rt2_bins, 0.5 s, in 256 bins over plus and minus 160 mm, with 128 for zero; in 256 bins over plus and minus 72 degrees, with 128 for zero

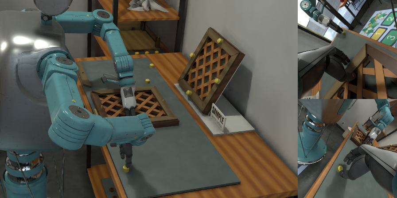R 293 -334 59, 0 0 -100, 17 99 0, 32, tips 16 23 124, 24 70 125, 6 70 125. L 399 -88 48, 17 -2 -99, 18 98 1, 40, tips 15 -19 125, 21 -75 126, 4 -74 125. Base. Camera -177 -1454 965, 38 79 -48, 92 -39 8

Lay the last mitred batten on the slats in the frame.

0 128 128 128 128 128 128 170 128 128 128 128 128 128 128 128 128 136 169 155 129 141 128 145 128 129 128 128 128 128 128 128 128 128 128 128
